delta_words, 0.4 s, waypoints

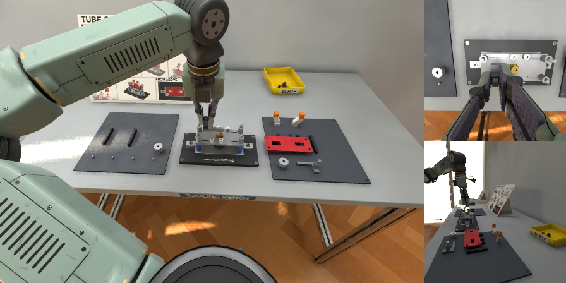R -17 339 397, 0 99 14, 100 0 -5, 11. Base. Camera 1321, 0 73 68, 100 0 0

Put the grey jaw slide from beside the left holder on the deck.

R right 3 down 15 away 1 tipaway 0 close 4 B500500500
